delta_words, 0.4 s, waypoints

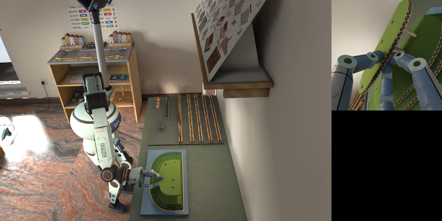R -81 972 816, 99 7 -16, -7 100 2, 1, tips 0 -14 146, 5 3 146, -4 3 146. Base. Camera 1909, -3 57 82, 100 6 0

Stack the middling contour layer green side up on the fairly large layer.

R right 1 down 8 open 31t500526483i469483471m531482470 B500500500
